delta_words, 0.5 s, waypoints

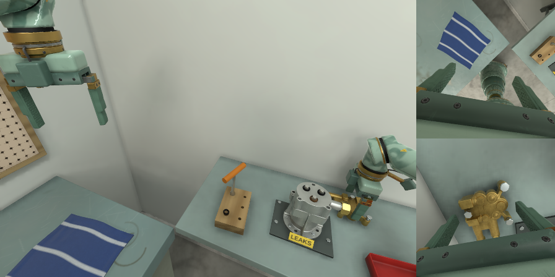R 476 520 428, 0 100 0, -41 0 -91, 110. L -269 173 340, 0 100 0, 99 0 11, 110. Base. Camera 1412, 0 54 84, 100 0 0

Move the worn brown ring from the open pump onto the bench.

R left 52 up 84 near 21 ccw 22 close 40 L right 0 tipaway 0 B500500500
